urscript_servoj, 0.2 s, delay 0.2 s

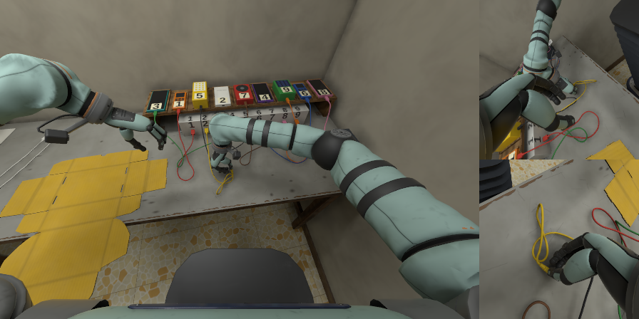R joints 79 15 -73 72 106 -94 -3, 455 43 20, 10 -49 -87, -18 85 -50, 4, tips 13 31 104, 20 48 105, 5 48 105. L joints 66 92 -52 121 138 -67 -16, 398 232 218, 0 0 -100, -26 97 0, 30, tips 12 -18 104, 20 -60 105, 5 -61 105. Torso joints 268. Base. Head 0 48. Camera 123 2 536, 59 0 -81, 0 -100 0
servoj([1.3735, 0.2596, -1.2742, 1.2555, 1.8436, -1.6372, -0.0474]) # right
rq_move(243) # right
set_thumb([0.013, 0.031, 0.104]) # right
set_index([0.020, 0.048, 0.105]) # right
set_middle([0.005, 0.048, 0.105]) # right
servoj([1.1532, 1.6047, -0.9127, 2.1149, 2.4168, -1.1709, -0.2790]) # left
rq_move(160) # left
set_thumb([0.012, -0.018, 0.104]) # left
set_index([0.020, -0.060, 0.105]) # left
set_middle([0.005, -0.061, 0.105]) # left
set_torso([0.268])
set_base([0.000, 0.000, 0.0000])
set_head([-0.0013, 0.8390])

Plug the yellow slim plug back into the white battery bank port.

servoj([1.3472, 0.2778, -1.2600, 1.2694, 1.8277, -1.6079, -0.0758]) # right
rq_move(226) # right
set_thumb([0.013, 0.028, 0.104]) # right
set_index([0.020, 0.050, 0.105]) # right
set_middle([0.005, 0.050, 0.105]) # right
servoj([1.1538, 1.6027, -0.9133, 2.1131, 2.4163, -1.1720, -0.2781]) # left
set_thumb([0.013, -0.018, 0.104]) # left
set_base([0.000, 0.000, 0.0004])
